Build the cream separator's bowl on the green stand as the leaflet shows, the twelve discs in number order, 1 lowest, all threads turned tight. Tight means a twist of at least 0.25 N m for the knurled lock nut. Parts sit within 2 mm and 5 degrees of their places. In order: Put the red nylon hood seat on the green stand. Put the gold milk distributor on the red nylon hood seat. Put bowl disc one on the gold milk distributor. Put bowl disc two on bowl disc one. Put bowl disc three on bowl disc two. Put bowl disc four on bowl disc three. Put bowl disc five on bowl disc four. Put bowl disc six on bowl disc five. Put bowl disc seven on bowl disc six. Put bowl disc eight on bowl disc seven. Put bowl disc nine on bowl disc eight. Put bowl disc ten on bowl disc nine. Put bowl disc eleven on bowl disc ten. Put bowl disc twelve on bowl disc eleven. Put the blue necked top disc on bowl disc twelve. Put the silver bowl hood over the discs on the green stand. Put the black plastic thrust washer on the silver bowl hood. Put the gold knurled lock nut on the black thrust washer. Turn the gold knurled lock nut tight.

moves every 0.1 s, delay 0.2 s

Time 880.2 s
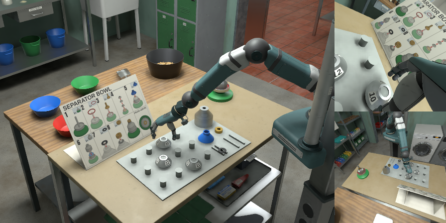C533 R495773611499600500402499521077t515500625i524593625m506593625e585658595

R500520501
R500519501
R501514500
R501507500
R500502500
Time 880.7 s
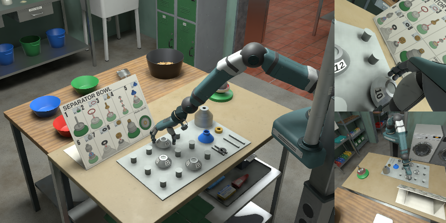C533 R495781611499600500402499521077t515500625i524593625m506593625e583663596

hold
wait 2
Rt501504500i500494500m500495500
hold
Rm500495500
Rt500504500i500496500m500495500
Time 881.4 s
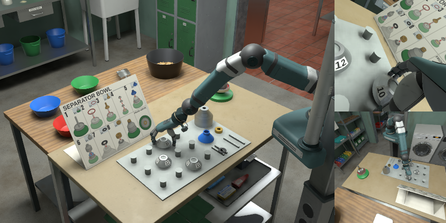C533 R495782611499600500402499521073t515502625i524590625m506591625e582665596

Rt500502500i500498500m500499500
Rt500505500i500497500m500498500
hold
Rt500506500i500497500m500497500
R500496500i500496500
R500488500
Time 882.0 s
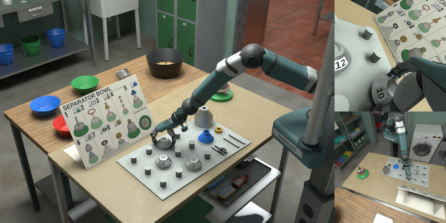C533 R495782611499600500402499521068t515504624i524587625m506588625e582665596

R500486500
hold
hold
R500500500
hold
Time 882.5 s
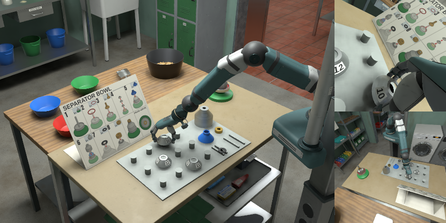C533 R495778611499600500402499521068t515504624i524587625m506588625e584662596

R501493501
R501482502
R507475511500502500500
R518475526500505500500
R527479538500507499500
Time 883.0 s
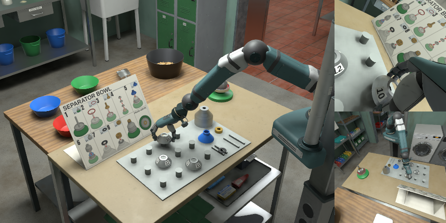C533 R495773612499600500402499521068t515504624i524587625m506588625e586657596

R530483544500508499500
R530485545500509499500
R530486546500509499500
R531486547500509499500
R531486547500510499500
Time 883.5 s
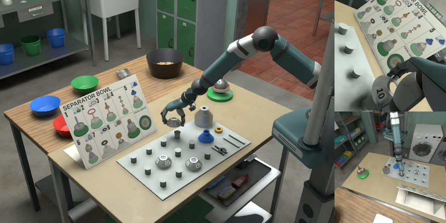C533 R509763632500600500406500535068t515504624i524587625m506588625e596647605

R531486546500510499500
R531486546500510499500
R532486547500509499500
R531485547501509499500
R531486547500510499500
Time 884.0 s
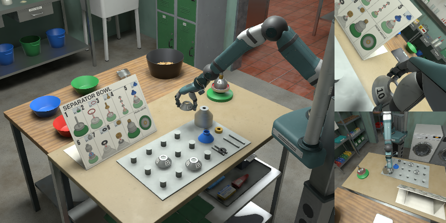C533 R526756656501600500414501552068t515504624i524587625m506588625e606640613

R531486546500510499500
R531486546500510499500
R532486547500509500500
R532486547501509499500
R532486546500509499500
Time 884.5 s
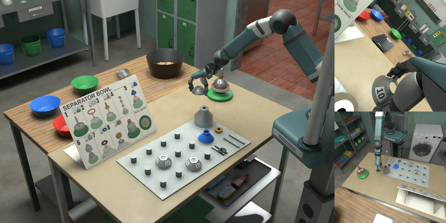C533 R540749678502600499424502565068t515504624i524587625m506588625e614638618

R532486546500509499500
R532486546500509500500
R532486546500509500500
R532486546500509499500
R531488546500508499500
